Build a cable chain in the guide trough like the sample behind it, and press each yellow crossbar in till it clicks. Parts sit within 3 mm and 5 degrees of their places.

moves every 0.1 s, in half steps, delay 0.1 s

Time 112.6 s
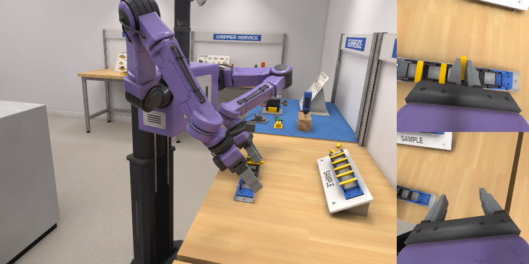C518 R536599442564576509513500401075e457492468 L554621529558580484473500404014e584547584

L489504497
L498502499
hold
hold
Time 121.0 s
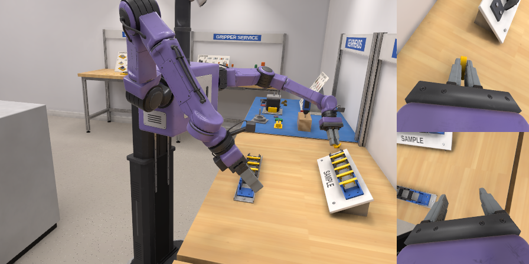C518 R536599442564577509513500401075e457492468 L658622593504577436400500493014e580554649

L400462429500470500500
L394482422500468500500
L391492419498466501500
L389496420498466501500
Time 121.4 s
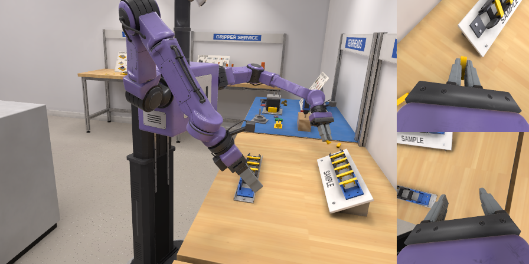C518 R536599442564576509513500401075e457492468 L642616582516577438403501476014e569552663

L389498420498466501500
L390496421498464501500
L392498421498464501500
L392498423498464501500
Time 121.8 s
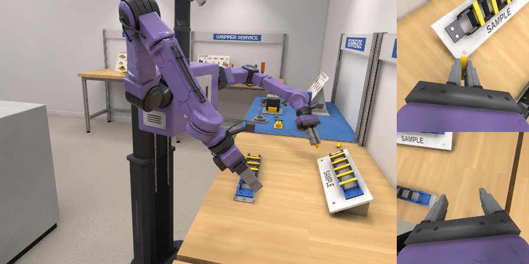C518 R536599442564577509513500401075e457492468 L623616567529577443410500456014e564554668

L392498423498466501500
Re500500500 L392498423500464500500e544490456
L392500423500464500500e561488437
L392498423499464498500
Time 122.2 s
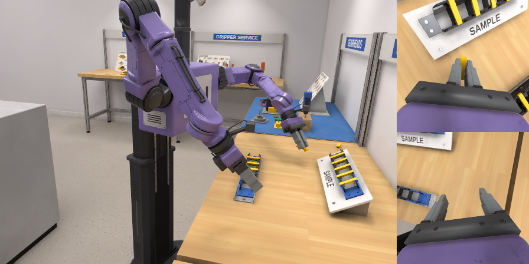C518 R536599442564576508513500401075e457492468 L605616554539577450421500439014e570552662

L392498423498464499500
L391498425498464499500
L391498425498464499500
L391498425500464500500
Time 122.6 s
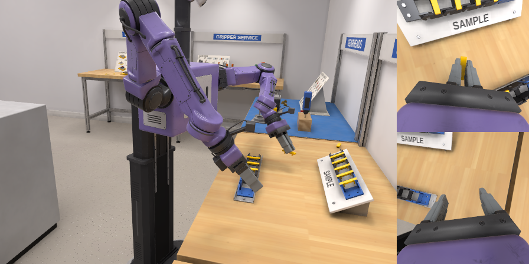C518 R536599442564577508513500401075e457492468 L588616542549577458434500425014e583549642

L389500424500464500500
L389500424500464500500
L389504426500464500500
L387508426500466500500
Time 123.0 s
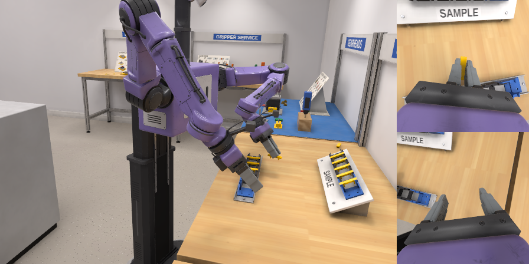C518 R536599442564577508513500401075e457492468 L571616529556576468451500413014e590546608

L388516428500466500500
L391522432500468500500
L406526442500472500500
L427528455500478500500
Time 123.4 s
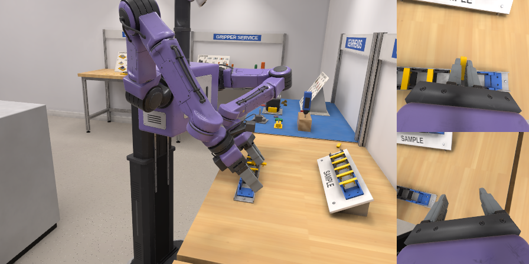C518 R536599442564577508513500401075e457492468 L554619518561576480468501405014e582548578

L454522472
L475514484
L490506495499498502500
hold
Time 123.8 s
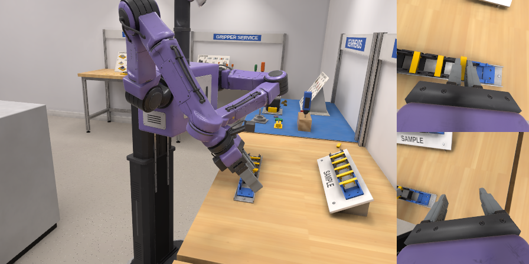C518 R536599442564576509513500401075e457492468 L548622514562576483474501404014e577551570

hold
hold
L502508499
L502516499499500498500
L502524499
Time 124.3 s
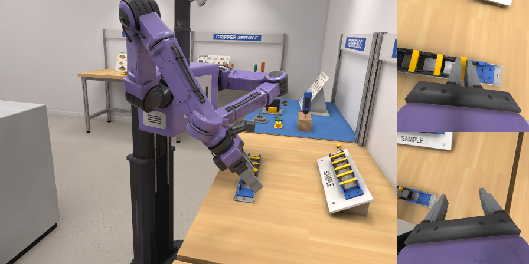C518 R536599442564576509513500401075e457492468 L548622514562577483474500403014e577552570

L500526500
L500526500
L498524501
L500516500
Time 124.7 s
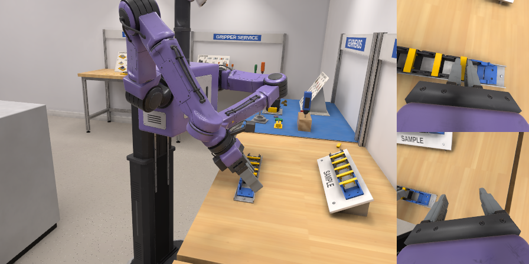C518 R536599442564576509513500401075e457492468 L548627514563576483474500403014e576554569

hold
hold
hold
L500512500
L500516500
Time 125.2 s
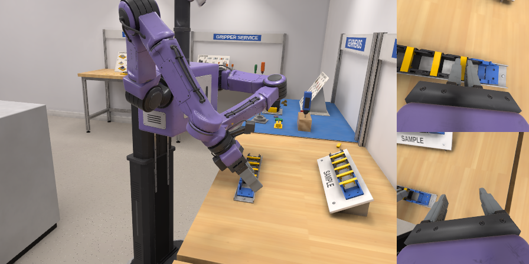C518 R536599442564576508513500401075e457492468 L548627514563576483474500403014e576554569

L500518500
hold
L500512500
L500506500
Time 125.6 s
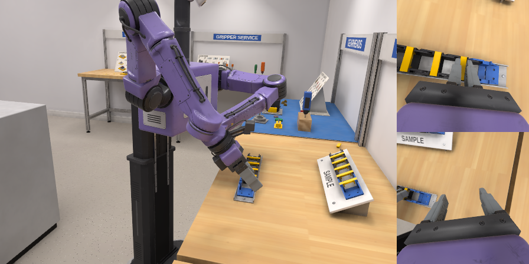C518 R536599443564576508513500401075e457492468 L548628514563575483474500403014e576554568

L500504500
hold
hold
L500504500502500501522
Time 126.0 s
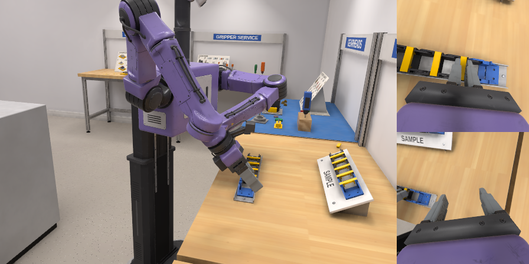C518 R536599442564576509513500401075e457492468 L548628514563576483474500403014e576554569

hold
hold
hold
L501496502
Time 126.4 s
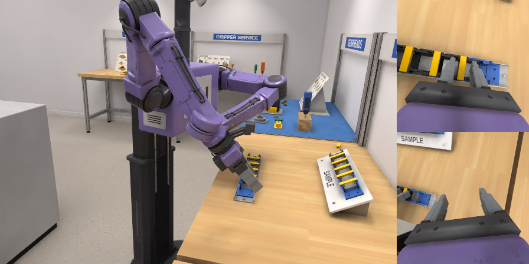C518 R536599442564576509513500401075e457492468 L548628513563576484474501403036e576555568

L501478502
L506454505498498501500
L521426517498494501500
L541410534500488500500
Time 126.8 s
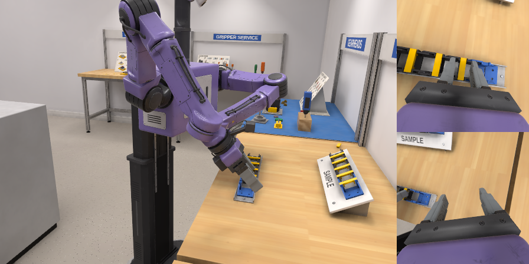C518 R536599442564576509513500401075e457492468 L548622514562576484475500403036e577551570

L570420557500482500500
L593444575502476499500
L606472586502472499500
L612490591501468498500
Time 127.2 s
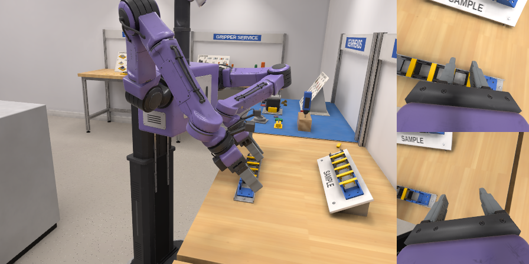C518 R536599442564576509513500401075e457492468 L559612523564576490484500401036e582544580

L612498593501468498500
L613500594501468498500
L613500594501468498500
L613500594500468500500
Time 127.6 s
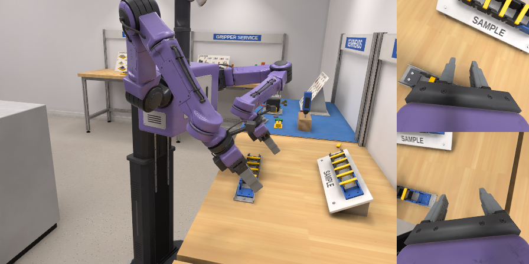C518 R536599442564576509513500401075e457492468 L579611540565576502503500400036e589542604

L613502594500468500500
L613500594502470499500
L611502595501470498500
L610500593501470498500
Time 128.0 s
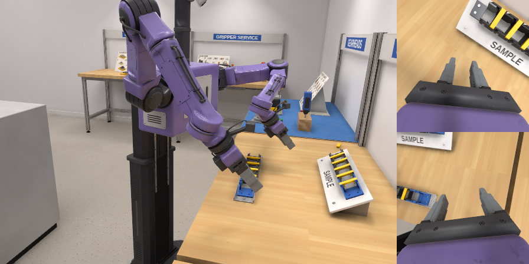C518 R536599442564576509513500401075e457492468 L597611555563576514520501402036e589543623

L610500593501468498500
L610500593501468498500
L610500593502468499500
L610500591499470498500
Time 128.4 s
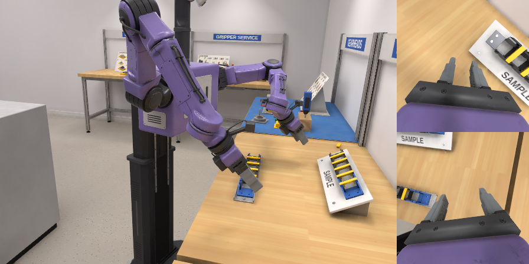C518 R536599442564576509513500401075e457492468 L615611571561576525537501407036e585544637

L610500591499470498500
L610500591499470498500e481518549
L610498593501470498500
L610498593502470499500
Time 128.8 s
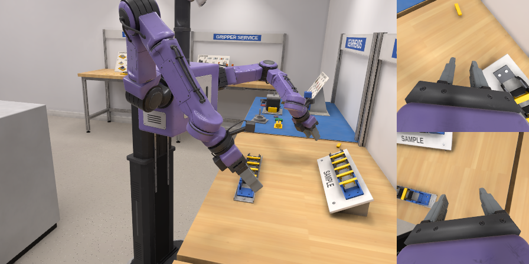C518 R536599442564576509513500401075e457492468 L632611586556575535552500415036e582547645

L610500591502470499500
L607500590499470498500
L607502590499470498500
L607504590499470498500
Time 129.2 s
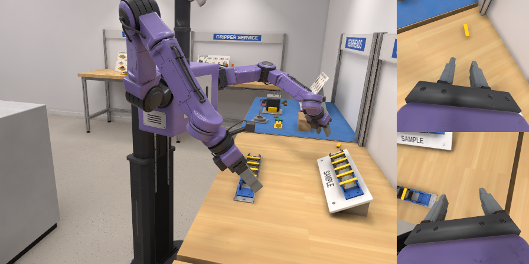C518 R536599442564576509513500401075e457492468 L650612601549575544566501425036e581548646

L607512590501470498500
L606524586501470498500
L600542581501472498500
L593558575499476498500
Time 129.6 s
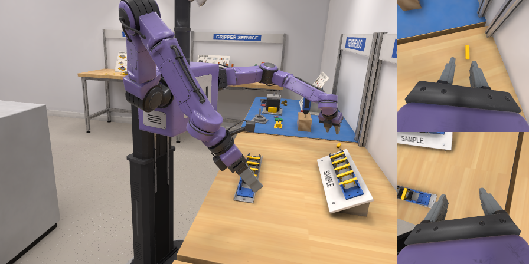C518 R536599442564576508513500401075e457492468 L667615616541575552578501437036e584550641

L574564560499480498500
L554558543499486498500
L532542524
L517524510
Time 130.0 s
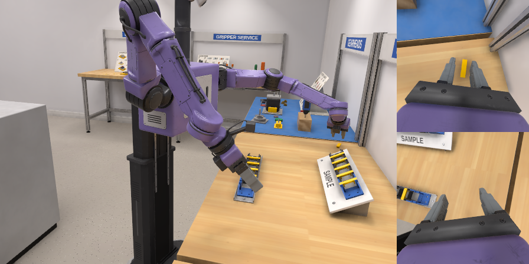C518 R536599442564577508513500401075e457492468 L677624625536575556584501446036e587556632

hold
hold
hold
hold
hold
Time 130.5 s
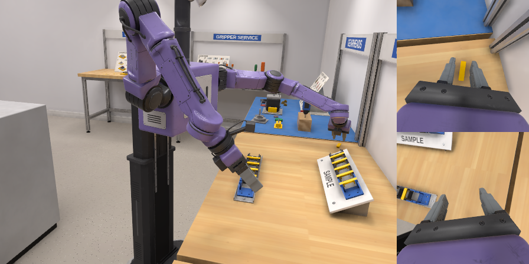C518 R536599442564576509513500401075e457492468 L678626625536575556584500445036e587557631

L501522496
L504542493
L504550491
L502542493
L501526498
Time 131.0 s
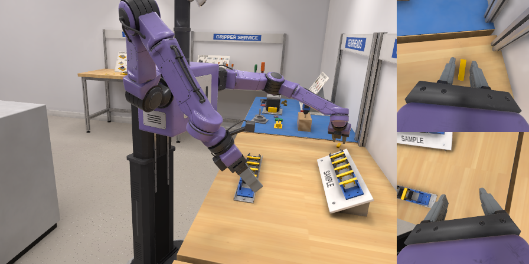C518 R536599442564576509513500401075e457492468 L678631624536575556584500445036e588560628

hold
hold
L500500500500500500464
hold
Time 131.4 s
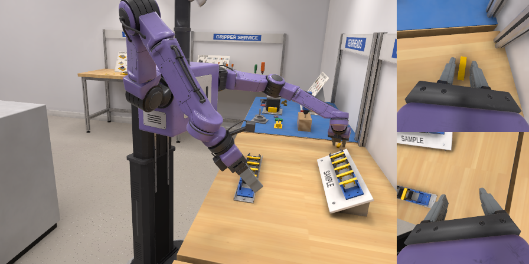C518 R536599442564576509513500401075e457492468 L678634624536575556584500445036e588561627

hold
hold
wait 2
L498478501
L497454497
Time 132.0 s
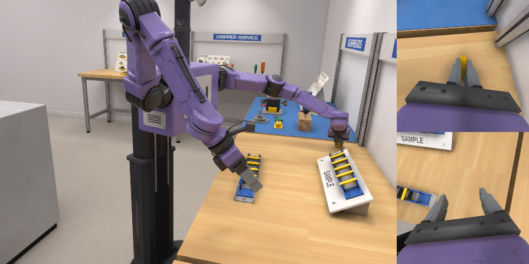C518 R536599442564576509513500401075e457492468 L678634624536575556584500446014e588561627

L483420486500504500500
L466404470500508500500
L441412448500514500500e483450563
L422436431500520500500
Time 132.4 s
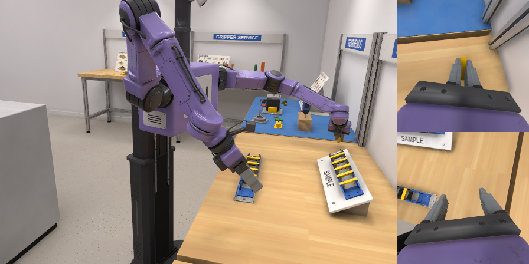C518 R536599442564577509513500401075e457492468 L675622621538574555582500443014e586553635

L405464417501524502500
L399484410501526502500
L396494405501528502500
L394500406501528502500
